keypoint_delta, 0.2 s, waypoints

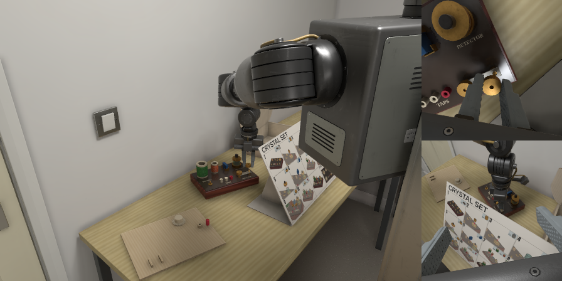R 404 308 1075, -84 54 1, -8 -14 99, 110. L 133 620 1114, 0 100 1, 97 0 -22, 22. Base. Camera 709, -1 42 91, 100 3 0

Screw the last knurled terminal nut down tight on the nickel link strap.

R499500499 L502501501496499502506499500 B500500500
